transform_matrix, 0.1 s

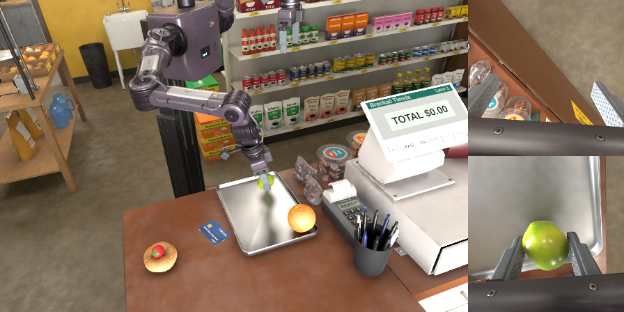R 560 -413 40, 21 14 -97, -55 83 0, 48. L 509 -61 370, 0 0 -100, 0 100 0, 110. Camera 900 -1173 698, -42 72 -55, 88 46 -8
right matrix: -0.805 -0.553 0.214 0.560 -0.534 0.833 0.145 -0.413 -0.258 0.002 -0.966 0.040; gripper: 0.048
left matrix: -1.000 -0.001 -0.003 0.509 -0.001 1.000 0.002 -0.061 0.003 0.002 -1.000 0.370; gripper: 0.110

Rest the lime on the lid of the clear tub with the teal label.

right matrix: -0.832 -0.509 0.220 0.561 -0.491 0.861 0.134 -0.413 -0.257 0.004 -0.966 0.084; gripper: 0.047
left matrix: -1.000 -0.001 -0.001 0.508 -0.001 1.000 0.000 -0.061 0.001 0.000 -1.000 0.371
